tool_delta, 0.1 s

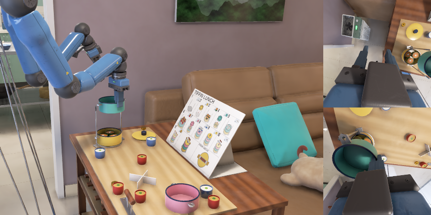R -179 509 1611, 0 100 0, 68 0 -73, 4. L -312 408 1902, 31 90 31, 42 17 -89, 51. Base. Camera 1539, 1 31 95, 100 -3 0

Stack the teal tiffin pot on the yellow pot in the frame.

R500491501501500501496 L500500500 B500500500
